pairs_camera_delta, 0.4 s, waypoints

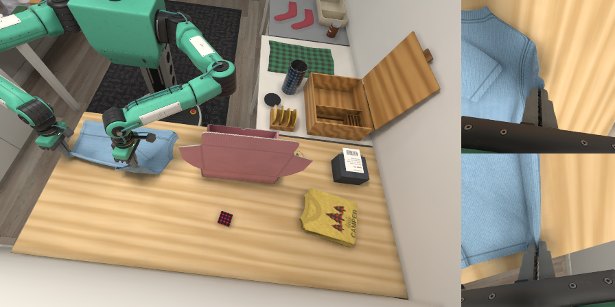R -679 -7 893, -8 63 77, -9 77 -64, 4. L -369 36 823, -9 62 78, -9 77 -63, 2. Base. Camera 888, 7 -46 -89

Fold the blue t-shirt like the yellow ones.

R: position x=+1 y=-12 z=+2 rotation rx=-2.8 ry=-0.4 rz=+0.0 grip=+2 | L: position x=+5 y=-39 z=+9 rotation rx=-3.0 ry=-0.4 rz=+0.0 grip=-2
